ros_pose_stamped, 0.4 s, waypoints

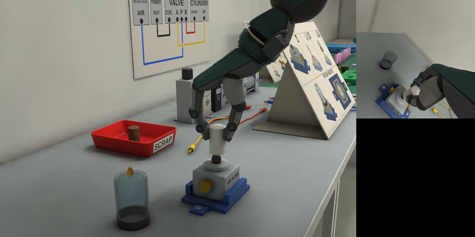R 333 99 114, 0 0 -100, 95 30 0, 18, tips 16 29 124, 21 62 125, 4 62 125. Camera -24 538 297, 69 -68 -27, -71 -70 -3
pose: {position: {x: 0.3327, y: 0.0990, z: 0.1138}, orientation: {x: 0.593, y: 0.805, z: 0.000, w: 0.003}}
gripper: {position: 0.0178}
thumb: {thumb_x: 0.0159, thumb_y: 0.0294, thumb_z: 0.1237}
index: {index_x: 0.0210, index_y: 0.0621, index_z: 0.1248}
middle: {middle_x: 0.0040, middle_y: 0.0624, middle_z: 0.1247}

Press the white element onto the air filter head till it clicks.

pose: {position: {x: 0.3336, y: 0.1015, z: 0.1052}, orientation: {x: 0.595, y: 0.804, z: -0.002, w: 0.003}}
gripper: {position: 0.0033}
thumb: {thumb_x: 0.0173, thumb_y: 0.0497, thumb_z: 0.1163}
index: {index_x: 0.0201, index_y: 0.0490, index_z: 0.1201}
middle: {middle_x: 0.0045, middle_y: 0.0555, middle_z: 0.1220}
